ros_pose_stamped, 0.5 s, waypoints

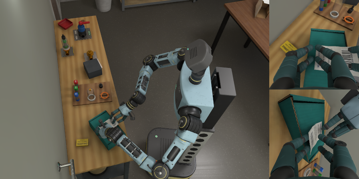R 480 100 108, 64 46 -62, 50 36 79, 19, tips 18 -17 132, 19 18 131, -19 18 131, -19 -19 132. L 557 170 102, 50 -45 -74, -66 -75 1, 3, tips 19 10 131, 19 -10 131, -19 -9 131, -19 9 131. Base. Camera 350 804 1470, 1 -58 -82, -99 -9 5
right_pose: {position: {x: 0.4804, y: 0.1004, z: 0.1083}, orientation: {x: 0.411, y: 0.800, z: 0.388, w: 0.199}}
right_gripper: {position: 0.0190}
right_thumb: {thumb_x: 0.0181, thumb_y: -0.0175, thumb_z: 0.1315}
right_index: {index_x: 0.0186, index_y: 0.0178, index_z: 0.1312}
right_middle: {middle_x: -0.0186, middle_y: 0.0178, middle_z: 0.1313}
right_ring: {ring_x: -0.0186, ring_y: -0.0193, ring_z: 0.1315}
left_pose: {position: {x: 0.5575, y: 0.1698, z: 0.1019}, orientation: {x: 0.873, y: -0.328, z: 0.337, w: 0.130}}
left_gripper: {position: 0.0030}
left_thumb: {thumb_x: 0.0188, thumb_y: 0.0095, thumb_z: 0.1309}
left_index: {index_x: 0.0186, index_y: -0.0096, index_z: 0.1308}
left_middle: {middle_x: -0.0186, middle_y: -0.0088, middle_z: 0.1306}
left_ring: {ring_x: -0.0186, ring_y: 0.0088, ring_z: 0.1310}
base: {forward: 0.0000, left: 0.0000, turn_left: 0.000}

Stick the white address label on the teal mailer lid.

right_pose: {position: {x: 0.4728, y: 0.0935, z: 0.1105}, orientation: {x: 0.276, y: 0.856, z: 0.415, w: 0.135}}
right_gripper: {position: 0.0189}
right_thumb: {thumb_x: 0.0181, thumb_y: -0.0177, thumb_z: 0.1316}
right_index: {index_x: 0.0186, index_y: 0.0177, index_z: 0.1313}
right_middle: {middle_x: -0.0186, middle_y: 0.0177, middle_z: 0.1314}
right_ring: {ring_x: -0.0186, ring_y: -0.0187, ring_z: 0.1309}
left_pose: {position: {x: 0.5574, y: 0.1700, z: 0.0969}, orientation: {x: 0.874, y: -0.328, z: 0.334, w: 0.129}}
left_gripper: {position: 0.0029}
left_index: {index_x: 0.0186, index_y: -0.0096, index_z: 0.1307}
left_middle: {middle_x: -0.0186, middle_y: -0.0138, middle_z: 0.1336}
left_ring: {ring_x: -0.0186, ring_y: 0.0094, ring_z: 0.1309}
base: {forward: 0.0000, left: -0.0001, turn_left: 0.000}
